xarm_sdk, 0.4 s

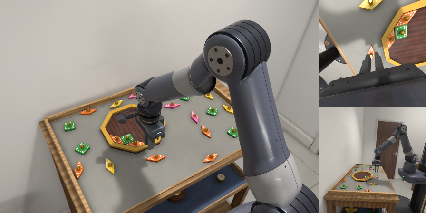R 493 86 89, -1 -1 -100, 100 -1 -1, 14. Base. Camera -41 414 831, 61 -41 -67, -53 -85 4
arm.set_servo_cartesian([493.3, 86.3, 89.3, -179.6, 0.3, 89.3])
arm.set_gripper_position(108)
base.move(0.0, 0.0, 0.0)

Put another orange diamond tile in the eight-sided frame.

arm.set_servo_cartesian([479.5, 64.2, 49.8, -179.9, 0.0, 83.6])
arm.set_gripper_position(185)
base.move(0.2, -0.1, 0.0)
